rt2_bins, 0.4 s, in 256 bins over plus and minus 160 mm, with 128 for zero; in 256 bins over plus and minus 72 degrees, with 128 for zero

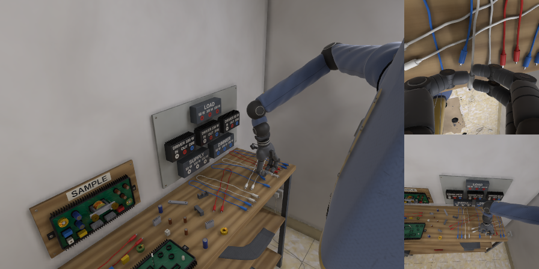R 547 -480 47, -10 -18 -98, -21 -96 20, 4, tips 0 -15 159, 15 10 160, -15 13 160. Base. Camera 113 538 750, 60 -70 -40, -77 -63 -6

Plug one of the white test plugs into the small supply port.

0 153 168 160 132 128 75 255 128 130 127 128 126 127 128 127 127 128 128 128
